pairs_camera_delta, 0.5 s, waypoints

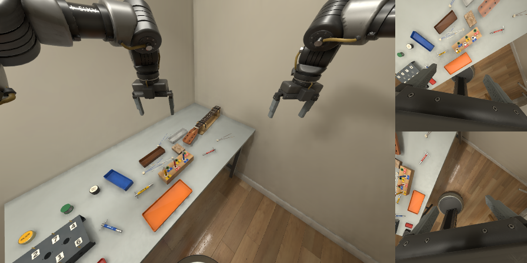R 342 -67 507, 0 76 65, 100 -1 2, 110. L -161 -79 524, 0 76 65, 100 -1 2, 110. Base. Camera 758, 0 -76 -65

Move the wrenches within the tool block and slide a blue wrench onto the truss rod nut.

R: position x=+0 y=+0 z=-1 rotation rx=+0.1 ry=+0.0 rz=-0.1 | L: position x=+0 y=+0 z=-1 | base forward=+23 left=+3 turn_left=+17.2
